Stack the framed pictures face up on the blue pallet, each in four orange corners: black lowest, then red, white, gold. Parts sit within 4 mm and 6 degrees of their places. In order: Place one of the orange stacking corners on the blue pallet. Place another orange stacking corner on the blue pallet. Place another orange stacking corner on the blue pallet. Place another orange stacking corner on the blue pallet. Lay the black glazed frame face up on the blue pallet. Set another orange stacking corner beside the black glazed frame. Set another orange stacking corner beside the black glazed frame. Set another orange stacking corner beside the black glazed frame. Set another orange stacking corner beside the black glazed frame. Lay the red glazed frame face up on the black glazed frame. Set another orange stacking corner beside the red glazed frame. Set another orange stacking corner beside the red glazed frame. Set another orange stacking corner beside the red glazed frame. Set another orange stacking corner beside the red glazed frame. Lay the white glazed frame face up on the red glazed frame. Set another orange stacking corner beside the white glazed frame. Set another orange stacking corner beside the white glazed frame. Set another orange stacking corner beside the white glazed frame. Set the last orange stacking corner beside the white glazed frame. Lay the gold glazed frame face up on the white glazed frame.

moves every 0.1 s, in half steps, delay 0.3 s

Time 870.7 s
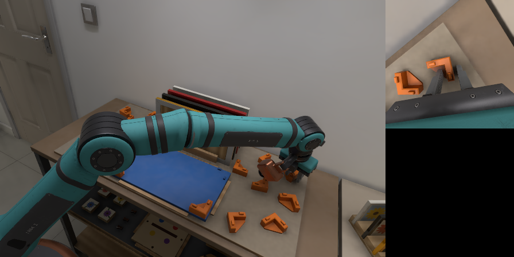C535 R607656405522596519565500424014

hold
R496484499
R491470498
R475444490
R454424483
R423416475500498500500
R397416472500496500500
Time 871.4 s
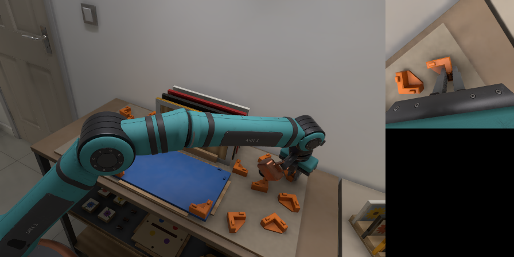C535 R606655405522596519565500424014

R374432472500488500500
R362446473501478502500
R353464478501468502500
R350480483501460502500
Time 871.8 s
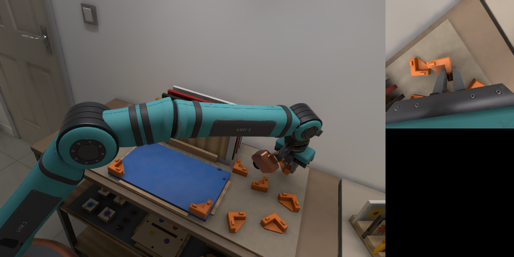C535 R594642402522596520566500425014

R348496490501456502500
R350512497501458502500
R362532502500466500500
R377548506500476500500
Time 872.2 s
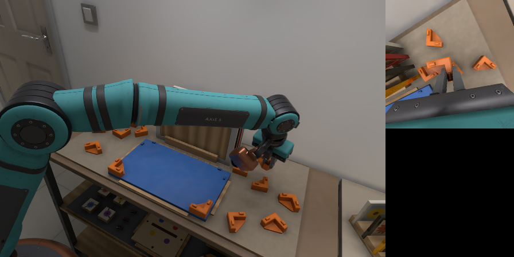C535 R571636398518596523578500438014

R408554506499486498500
R439552506
R468540505
R486528502
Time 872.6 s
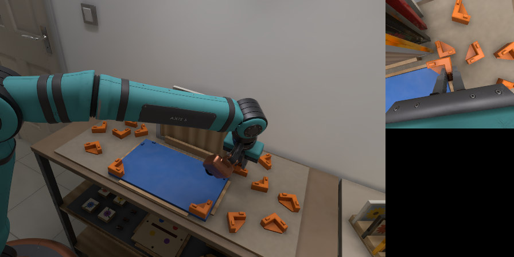C535 R551641398514595526588500452014

hold
hold
hold
hold
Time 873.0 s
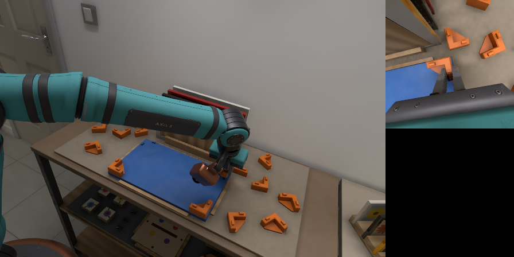C535 R544649399514595527589500455014

R498502501
R498506501
R498514501500502500500
R498518501
R498516501
